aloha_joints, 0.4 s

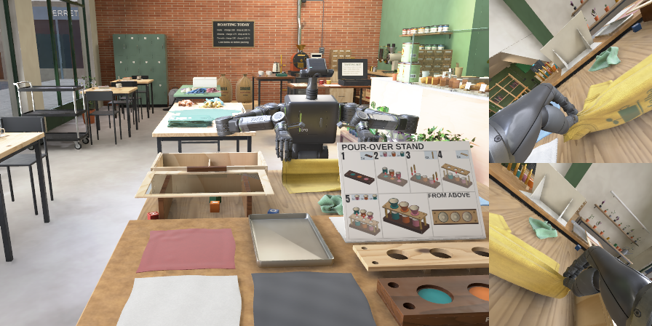R joints 89 54 -75 122 -146 74 -111, 570 -189 915, 37 2 -93, 93 3 37, 0, tips 15 38 124, 21 51 126, 5 51 126, -12 47 122, -28 49 109. L joints 93 50 -79 125 32 -82 77, 556 168 916, 37 2 -93, -93 -4 -37, 0, tips 16 -38 124, 21 -50 126, 9 -51 126, -12 -47 122, -27 -49 109. Torso joints 176. Base. Camera 2424 -431 1391, -97 2 -26, 2 100 0
[1.623, 0.867, -1.387, 2.173, 0.562, -1.437, 1.343, 0.00, 0.016, -0.038, 0.124, 0.021, -0.050, 0.126, 0.009, -0.051, 0.126, -0.012, -0.047, 0.122, -0.027, -0.049, 0.109, 1.550, 0.945, -1.301, 2.132, -2.549, 1.289, -1.937, 0.00, 0.015, 0.038, 0.124, 0.021, 0.051, 0.126, 0.005, 0.051, 0.126, -0.012, 0.047, 0.122, -0.028, 0.049, 0.109, 0.176, 0.000, 0.000, 0.000]

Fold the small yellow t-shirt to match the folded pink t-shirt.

[1.558, 0.892, -1.409, 2.265, 0.524, -1.478, 1.399, 0.01, 0.022, -0.078, 0.100, 0.018, -0.025, 0.113, 0.005, -0.039, 0.118, -0.012, -0.047, 0.122, -0.027, -0.049, 0.109, 1.488, 0.989, -1.326, 2.226, -2.589, 1.311, -1.884, 0.00, 0.022, 0.080, 0.099, 0.018, 0.025, 0.112, 0.005, 0.037, 0.119, -0.012, 0.048, 0.122, -0.027, 0.049, 0.109, 0.176, 0.000, 0.000, 0.000]
